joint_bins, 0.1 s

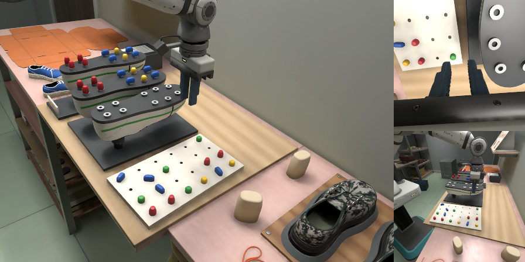R joints -21 45 67 0 69 4, 683 235 170, 0 0 -100, -29 96 0, 24. Torso joints 465. Camera 407 -384 558, 36 72 -59, 92 -39 9

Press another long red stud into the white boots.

133 130 134 128 120 123 55 128
